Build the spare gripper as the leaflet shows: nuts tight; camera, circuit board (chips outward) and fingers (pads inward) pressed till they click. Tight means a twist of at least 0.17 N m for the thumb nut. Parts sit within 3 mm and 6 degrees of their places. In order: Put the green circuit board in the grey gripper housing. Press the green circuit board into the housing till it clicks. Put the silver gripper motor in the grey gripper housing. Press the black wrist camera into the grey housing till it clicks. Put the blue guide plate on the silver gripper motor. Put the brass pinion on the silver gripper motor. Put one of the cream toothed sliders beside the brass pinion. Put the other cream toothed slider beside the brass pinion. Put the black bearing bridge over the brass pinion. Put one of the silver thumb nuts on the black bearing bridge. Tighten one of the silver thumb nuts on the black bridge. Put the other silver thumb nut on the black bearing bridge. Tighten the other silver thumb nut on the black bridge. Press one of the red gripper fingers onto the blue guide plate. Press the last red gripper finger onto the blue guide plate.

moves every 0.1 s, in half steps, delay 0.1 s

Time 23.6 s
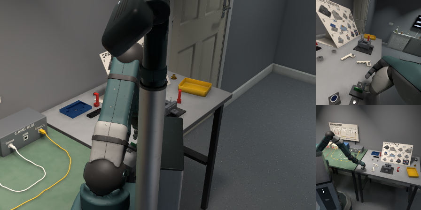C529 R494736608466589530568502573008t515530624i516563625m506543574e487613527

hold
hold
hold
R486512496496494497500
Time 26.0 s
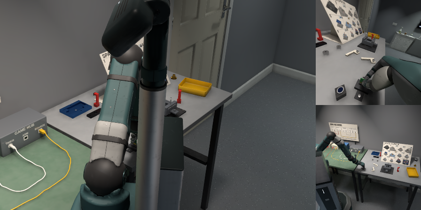C529 R490739607466590526564502577000t515540624i516554625m506544570e485615529

Rm500500497
hold
hold
Rm500500497
hold
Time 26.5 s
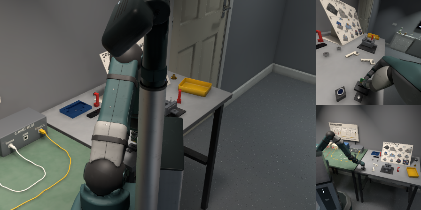C529 R490737607466590526564502577000t515540624i516554625m506544567e485613527

hold
R504474511m500501498
R512448526500502500500
R523436548
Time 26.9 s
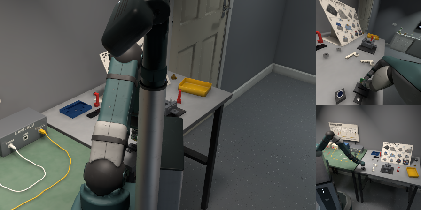C529 R491736608466590526564503577000t515540624i516554625m506544564e485613527

R532440566500504500500
R537444578500504500500
R540448583500504500500
R542458585500504500500
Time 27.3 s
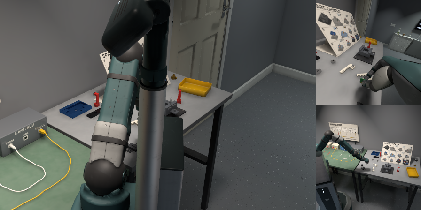C529 R497722623466590527566503575000t515540624i516554625m506545563e486611525

R543472588500504500500
R543486588500504500500
R542496583502504500500
R536500570
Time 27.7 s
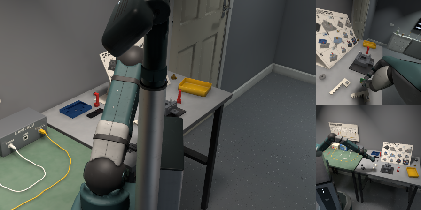C529 R506717641467591527568504573000t515540624i516554625m506545563e489618532

R528500555502502500500
R517500531
hold
hold
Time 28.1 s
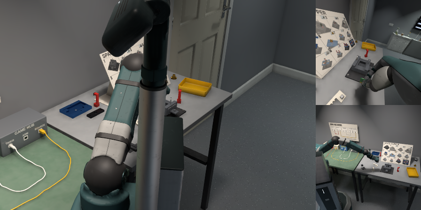C529 R510717651467590527569503572000t515540624i516554625m506545563e492627538

hold
R498500500
R494500501 B500500498
R488498502500498500500 B499500494
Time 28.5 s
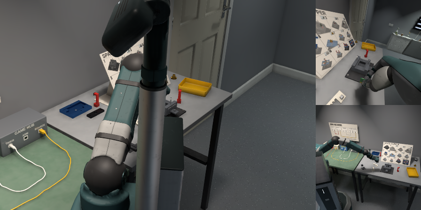C529 R510717651467590528569503572000t515540624i516554625m506545563e492627538

R486498502 B498500490
R482500501500496500500 B498500486
R473500502500496500500 B498500482
R463500502500496500500 B497500480
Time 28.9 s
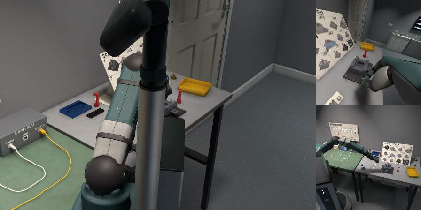C529 R513717651468590528570503571000t515540624i516554625m506545563e493627538

R457500505500494500500 B497500478
R450500507500492500500 B497500478
R446500508500492500500 B497500478
R442500507500492500500 B496500480
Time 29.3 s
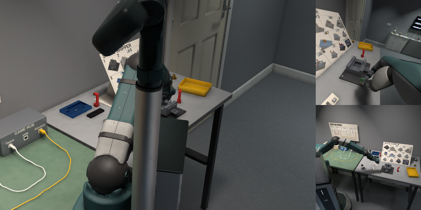C529 R516717650468590529571503570000t515540624i516554625m506545563e495626538

R446500508500492502500 B497500482
R448500506500492502500 B498500485
R452500507500492500500 B498500488
R459500504 B499500492
